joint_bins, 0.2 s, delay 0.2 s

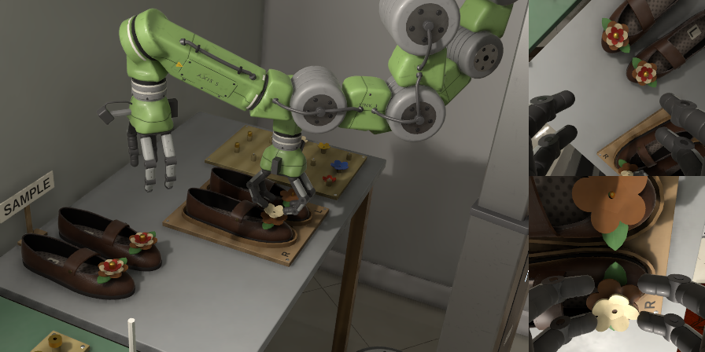R joints -58 7 28 72 137 130 2, 318 202 66, -1 8 -100, -99 -17 0, 34, tips 18 -25 130, 18 25 130, -18 25 131, -18 -25 130. L joints 39 -5 86 36 111 158 -139, 429 479 240, 0 0 -100, 85 -52 0, 77, tips 18 47 147, 18 -47 147, -18 -47 147, -18 47 147. Torso joints 772. Base. Camera -336 1298 883, 46 -73 -50, -82 -56 6

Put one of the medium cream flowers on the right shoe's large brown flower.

128 129 126 127 130 124 131 69 128 128 128 128 128 128 128 128 128 128 128 128 128 128 128 128 128 128 128 158 128 128 128 128 128 128 128 128 128 128 128 128 128 128 128 128
